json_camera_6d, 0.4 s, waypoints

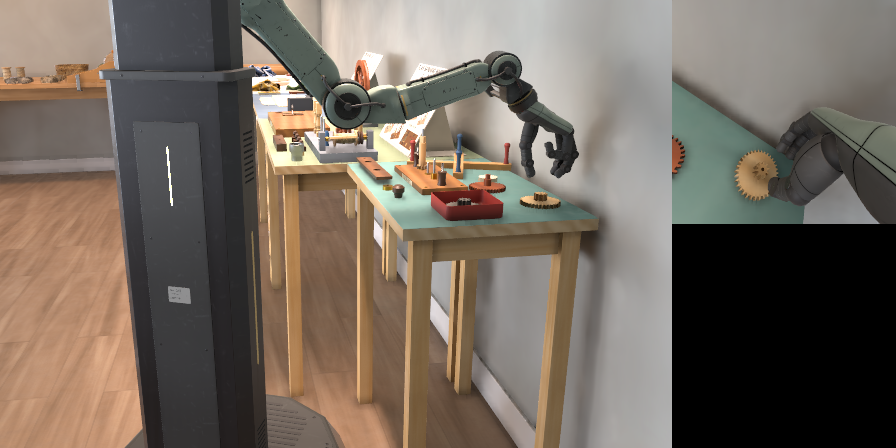R 477 -125 1536, 1 96 29, 99 -5 11, 42, tips 19 26 148, 31 87 150, 8 87 150, -13 48 80. Base. Camera 1216, -1 -96 -29
{"arm": {"position": [0.477, -0.125, 1.536], "rotation": [-0.122, -0.290, 0.949, 0.993, -0.046, 0.113], "gripper": 0.042, "thumb": [0.019, 0.026, 0.148], "index": [0.031, 0.087, 0.150], "middle": [0.008, 0.087, 0.150], "ring": [-0.013, 0.048, 0.080]}, "base": [0.000, 0.000, 0.000]}

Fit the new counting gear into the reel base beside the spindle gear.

{"arm": {"position": [0.477, -0.075, 1.563], "rotation": [-0.122, -0.282, 0.952, 0.993, -0.044, 0.114], "gripper": 0.042, "thumb": [0.020, 0.025, 0.149], "index": [0.030, 0.086, 0.151], "middle": [0.008, 0.086, 0.150], "ring": [-0.013, 0.048, 0.079]}, "base": [0.000, 0.000, 0.000]}
